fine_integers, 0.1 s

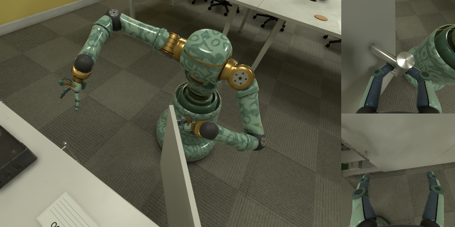R 548 -371 673, 66 -6 -74, -9 -100 0, 83, tips 0 -49 96, 0 49 97. L 329 35 621, -22 -74 -64, -96 29 -1, 0, tips 0 6 94, 0 2 92. Camera 741 174 1234, -56 -26 -79, -53 84 11
54759,-37076,67255,29011,-1292,11097,8320,0,-4946,9605,0,4899,9674,32898,3484,62139,14004,-18987,6632,0,0,559,9435,0,199,9227

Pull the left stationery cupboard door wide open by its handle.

54764,-37011,67242,29010,-1292,11095,8320,0,-4939,9609,0,4936,9708,29840,7935,62209,13698,-18495,7050,45,0,-2550,6215,0,3267,4692
